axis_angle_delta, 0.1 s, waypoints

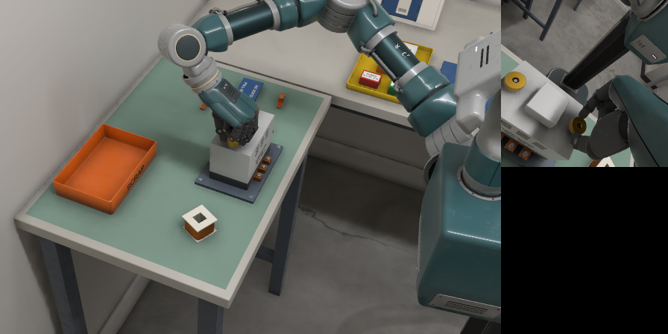R 469 -167 127, 1 0 -100, -100 8 -1, 13, tips 14 26 124, 16 63 124, 7 45 63, -10 43 56, -22 42 51. Base. Camera 294 740 977, 11 -70 -71, -97 -22 7

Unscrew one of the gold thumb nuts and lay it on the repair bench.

position: 0.0 -0.1 0.2; rotation: 0.00 0.00 -1.00 17.2; gripper: 1.3; thumb: 0.2 0.1 0.0; index: 0.0 0.0 0.0; middle: 0.0 0.0 0.0; ring: 0.0 0.0 0.0; little: 0.1 0.0 0.0
base: 0.0 0.0 0.0
